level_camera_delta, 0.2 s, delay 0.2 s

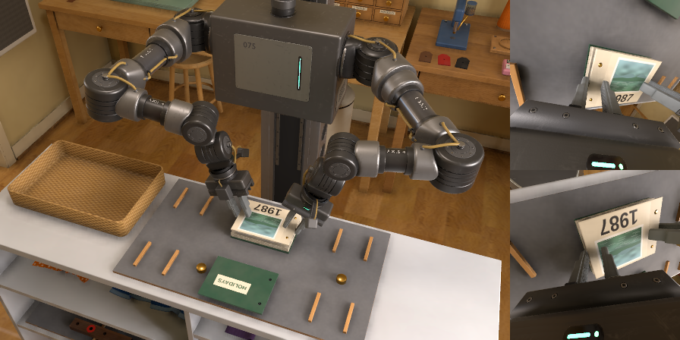R -41 1001 972, 31 94 -13, 88 -34 -34, 24. L 89 1002 922, -34 93 13, -87 -36 33, 24. Base. Camera 1053, 0 66 75, 100 1 0

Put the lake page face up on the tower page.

R502508499499500498499 L499508502500500501499 B500500500
